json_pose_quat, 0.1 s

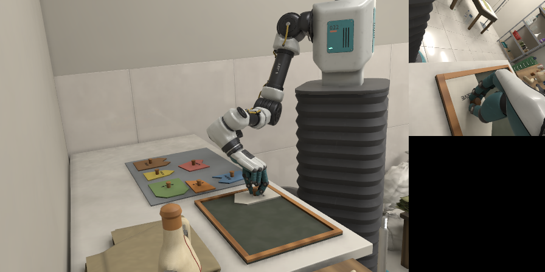R 431 -204 26, 8 4 -100, 3 100 4, 6, tips 15 35 124, 23 54 126, 7 58 125, -10 41 60, -21 40 54. Base. Camera 1410 165 483, -85 -47 -25, -46 88 -8
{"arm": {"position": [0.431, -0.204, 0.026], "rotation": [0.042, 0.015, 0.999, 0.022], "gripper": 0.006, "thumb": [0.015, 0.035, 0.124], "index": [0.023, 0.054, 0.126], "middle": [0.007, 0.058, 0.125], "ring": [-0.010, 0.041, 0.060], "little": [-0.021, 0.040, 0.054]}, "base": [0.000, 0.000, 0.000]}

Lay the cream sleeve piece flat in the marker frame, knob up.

{"arm": {"position": [0.431, -0.205, 0.025], "gripper": 0.008, "thumb": [0.015, 0.033, 0.124], "index": [0.023, 0.056, 0.126], "middle": [0.007, 0.060, 0.125], "ring": [-0.010, 0.042, 0.060]}}
